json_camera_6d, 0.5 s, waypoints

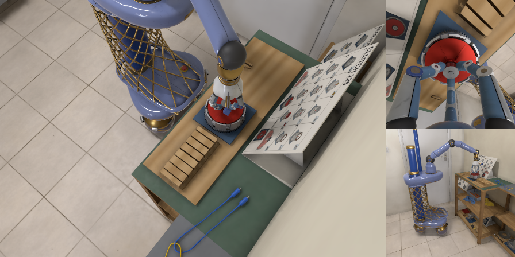R 107 -82 1042, 4 41 91, -82 -51 26, 25, tips 0 -20 145, 18 10 146, -17 11 146. Base. Camera 1838, -5 -41 -91
{"arm": {"position": [0.107, -0.082, 1.042], "rotation": [-0.569, 0.757, -0.320, -0.821, -0.506, 0.263], "gripper": 0.025, "thumb": [0.000, -0.020, 0.145], "index": [0.018, 0.010, 0.146], "middle": [-0.017, 0.011, 0.146]}, "base": [0.000, 0.000, 0.000]}

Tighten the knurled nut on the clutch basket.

{"arm": {"position": [0.107, -0.083, 1.040], "rotation": [-0.226, 0.889, -0.399, -0.973, -0.190, 0.128], "gripper": 0.033, "thumb": [0.000, -0.026, 0.146], "index": [0.023, 0.013, 0.146], "middle": [-0.023, 0.014, 0.146]}, "base": [0.000, 0.000, 0.000]}
